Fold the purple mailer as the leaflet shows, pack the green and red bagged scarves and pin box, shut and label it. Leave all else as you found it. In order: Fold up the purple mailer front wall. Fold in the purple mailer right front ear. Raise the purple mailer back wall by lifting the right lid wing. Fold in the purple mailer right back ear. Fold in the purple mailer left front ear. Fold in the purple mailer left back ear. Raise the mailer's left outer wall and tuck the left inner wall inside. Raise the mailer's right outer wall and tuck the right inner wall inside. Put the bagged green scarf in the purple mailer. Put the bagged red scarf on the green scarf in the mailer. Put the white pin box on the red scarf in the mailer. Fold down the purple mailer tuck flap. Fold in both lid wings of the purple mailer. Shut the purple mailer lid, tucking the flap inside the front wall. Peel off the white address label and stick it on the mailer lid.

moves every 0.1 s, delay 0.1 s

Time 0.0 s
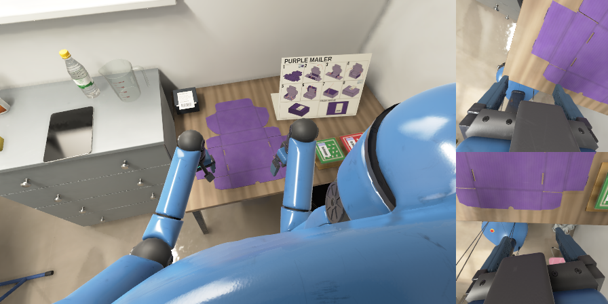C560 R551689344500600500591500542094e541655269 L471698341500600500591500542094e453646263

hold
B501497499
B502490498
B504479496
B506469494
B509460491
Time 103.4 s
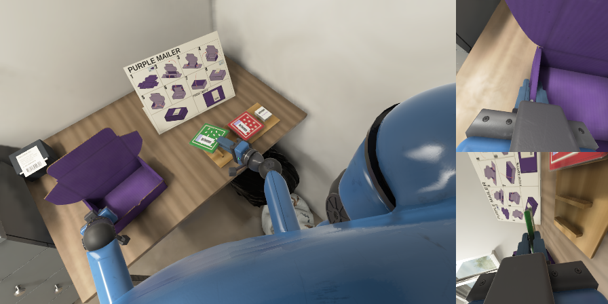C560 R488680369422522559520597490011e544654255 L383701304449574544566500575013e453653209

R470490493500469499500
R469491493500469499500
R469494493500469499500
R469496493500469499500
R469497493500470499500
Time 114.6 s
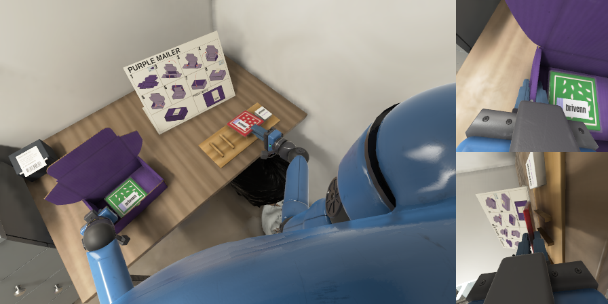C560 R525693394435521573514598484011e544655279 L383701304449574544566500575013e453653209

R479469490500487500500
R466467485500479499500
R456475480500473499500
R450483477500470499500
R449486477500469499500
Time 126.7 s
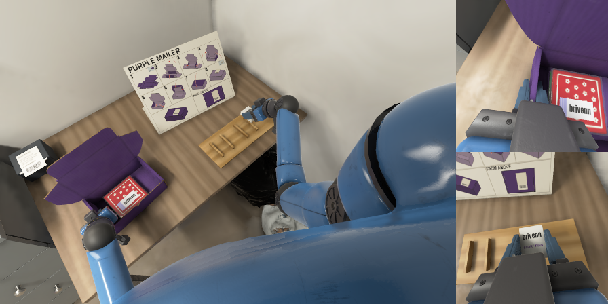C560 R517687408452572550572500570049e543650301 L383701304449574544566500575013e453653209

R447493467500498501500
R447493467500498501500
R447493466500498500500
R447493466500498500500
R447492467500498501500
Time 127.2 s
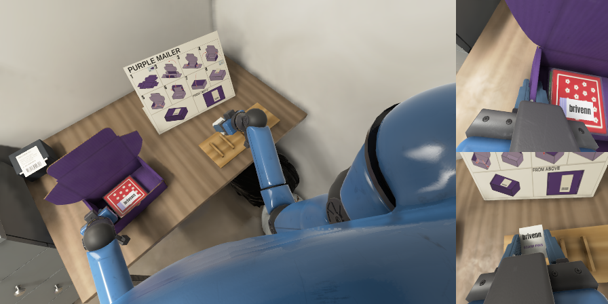C560 R487683389451572548570500572049e538654286 L383701304449574544566500575013e453653209

R448492466500498501500
R448492466500498500500
R447493466500498500500
R447493467500498501500
R448493466500498501500
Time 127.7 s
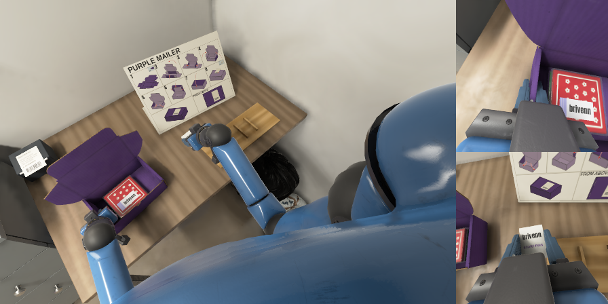C560 R458679371449572547568499574049e535654280 L383701304449574544566500575013e453653209

R449494464499498500500
R451497462499498500500
R453500459
R455501456
R456502455
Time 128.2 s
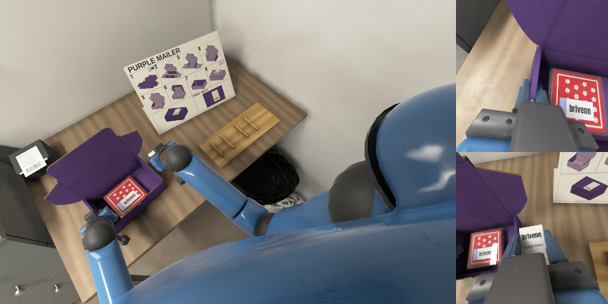C560 R431677349448572546566500575049e528654280 L383701304449574544566500575013e453653209

R457506456
R457511458
R459523466
R462538479
R473539490
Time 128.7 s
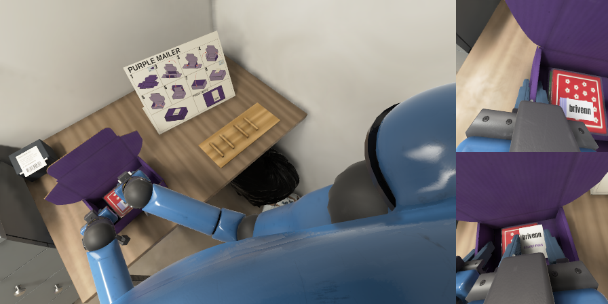C560 R407685328448572546566500575049e516651279 L383701304449574544566500575013e453653209

R489525497
R499513500
R502510501
R501508501
hold
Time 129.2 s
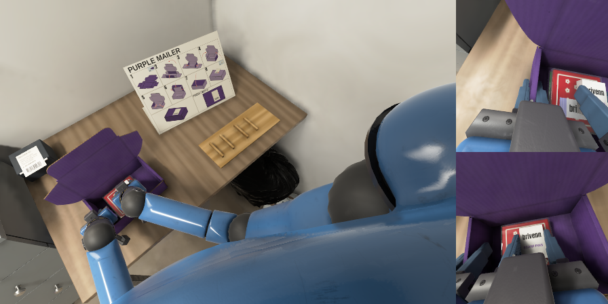C560 R402697326448572545566500575049e510649279 L383701304449574544566500575013e453653209

hold
hold
hold
R501500501
R502500501 L501500502 B500500502
R503499502500501500500 L502500503500501500500 B500500504
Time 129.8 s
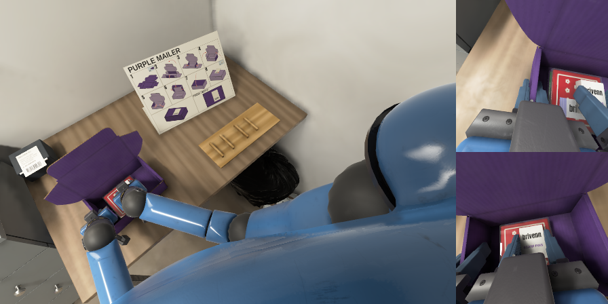C560 R403697327448572545566500576049e510649279 L383701304449574544566500575013e453653209

R504499504 L503500504 B501500506
R506500505500501500500 L505500506500502500500 B501500508
R508501506500502500500 L506500507 B501500510
R509500507500503500500 L507500508499502500500 B501500511
R509499507501503500500 L507500509499503500500 B501500513
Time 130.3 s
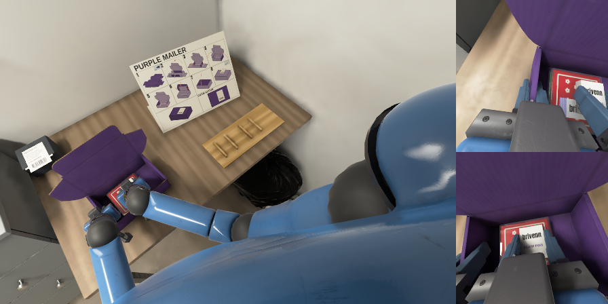C560 R406697329449572547568500574049e512650279 L386701307451574546568500573013e452653209

R510500508500503500500 L509500511500503500500 B501500515
R512500509500503500500 L510500512500503500500 B502500517
R514500510500504500500 L511500512500504499500 B502500518
R515500510500504500500 L511500513500504500500 B502500519
R515500510500504500500 L512500513500504500500 B502500520
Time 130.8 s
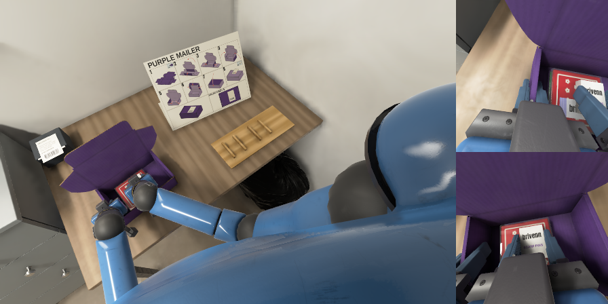C560 R412697334452572550572500569049e516651279 L391701313454574549573500569013e450654211

R516499510500504500500 L513500513500504500500 B502500521
R517500511500504500500 L514500514499504500500 B502500522
R518500511500504500500 L515500514499504500500 B502501523
R519500511500505500500 L515500514500504500500 B502501523
R518499510501505500500 L515500514500504500500 B502500523
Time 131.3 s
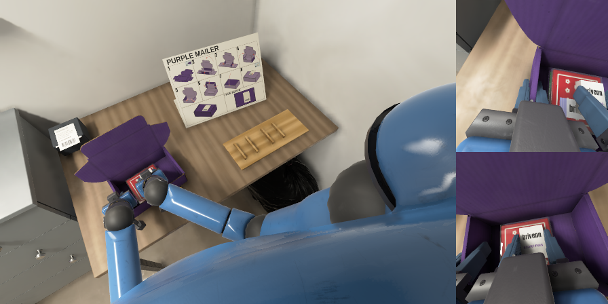C560 R422697340456572553577501563049e522653278 L399701321458574552578500563013e447654214

R518500509500505499500 L515500513500505500500 B502500524
R519500510500505500500 L516500513500505500500 B502500524
R519500510500505500500 L516500513499504500500 B503500523
R519500509500504500500 L516500513499504500500 B503500523
R519500509500504500500 L516500513500504500500 B502500523
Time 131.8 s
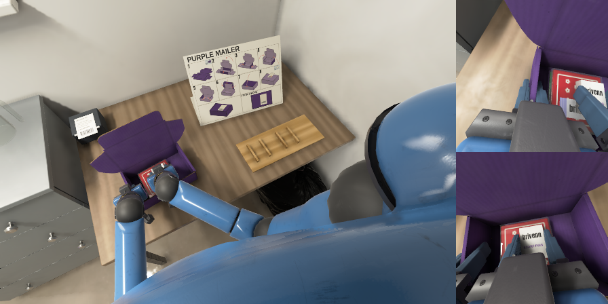C560 R432697345461572557583500556049e527654277 L407701328462574556583500556013e445655217

R518500508500504500500 L516500511500504500500 B502500522
R518500507501504500500 L515500510499504499500 B502500521
R517499506501504500500 L514500509499504500500 B502500520
R516500505500504500500 L514500509500504500500 B501500519
R514500505500504500500 L513500508500503500500 B501500517
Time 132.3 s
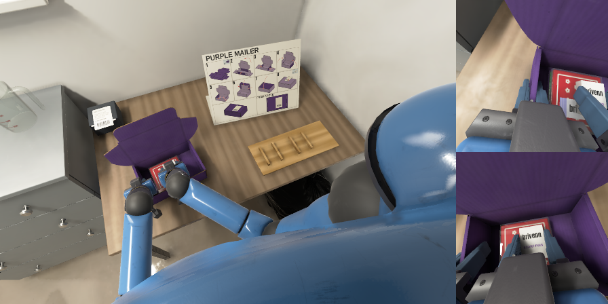C560 R442697349465572560587500550049e532655275 L416701334467574559587500549013e444655221

R513499505500503500500 L512500507499503500500 B502500515
R512500504500503500500 L511500506499503500500 B502500514
R511500504500503500500 L509500506 B501500513
R509500503 L508500505500502500500 B501500511
R508499502500502500500 L507500503 B501500509
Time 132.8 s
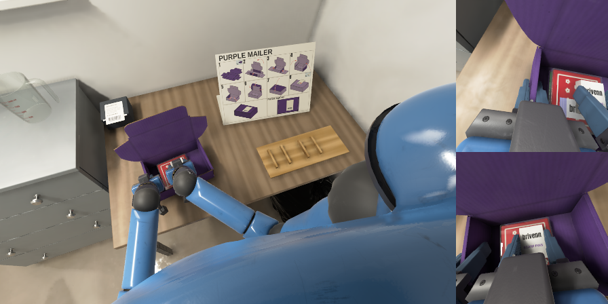C560 R449697352469572562590500544049e536655274 L422701338470574560590500544013e444655223

R506500501 L505500502499501500500 B501500507
R504500501 L503500502500501500500 B500500505
R503500501 L502500501 B500500503
hold
hold
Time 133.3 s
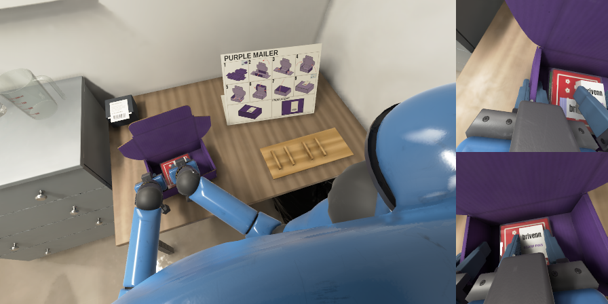C560 R451697352470572563590500543049e537655273 L424701339471574561590500543013e444655224

L500500500
hold
hold
R500500500500500500516
hold
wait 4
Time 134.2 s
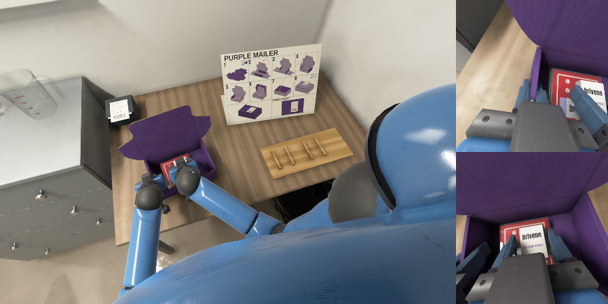C560 R451697352470572563590500543065e537655274 L424701339471574561590500543013e444655224

R503486497501498499500
R509463491501495496500
R513449487503489491500
R514447489505482485500
R510453494506478482500
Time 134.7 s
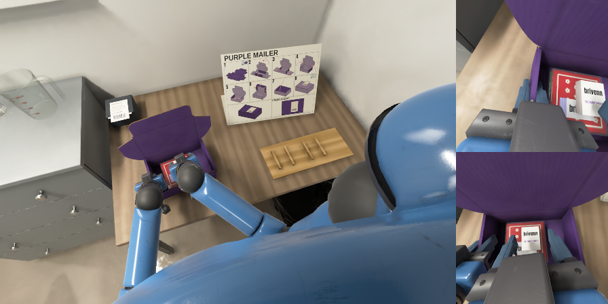C560 R455681349469573561584490554065e540655272 L424701339471574561590500543013e444655224

R503460501507475480500
R497466505508474479500
R495469506508474479500
R494470506507475479500
R494470506507475479500
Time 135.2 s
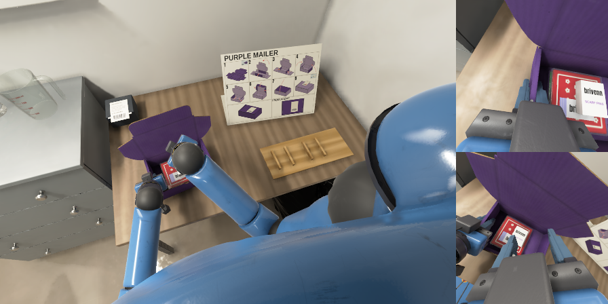C560 R456661349469576557540456581065e533655276 L424701339471574561590500543013e444655223

R495470506508474479500
R495470506508474479500
R492469510507475479500
R486467518506477481500
R480477528505483486500
